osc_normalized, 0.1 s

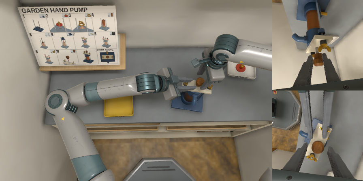R 563 -132 1080, 0 0 -100, 100 7 0, 60. L 553 -88 1060, 19 -82 -54, 97 23 0, 28. Base. Camera 208 165 1916, 35 -1 -94, -2 -100 0

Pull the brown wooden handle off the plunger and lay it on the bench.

[-0.001, 0.001, -0.012, 0.000, 0.000, 0.000, 0.06, -0.001, -0.003, 0.000, 0.000, 0.000, 0.000, 0.56, 0.000, 0.000, 0.000]
